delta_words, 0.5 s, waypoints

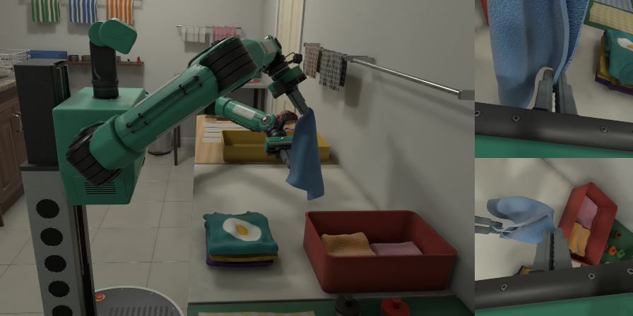R 210 268 1181, 57 79 -24, 54 -57 -62, 3. L 195 462 1220, 27 37 -89, -96 1 -29, 5. Base. Camera 610, 1 34 94, 100 -3 0

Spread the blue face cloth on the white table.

R right 0 tipaway 0 open 1 L right 0 close 3 B500500500
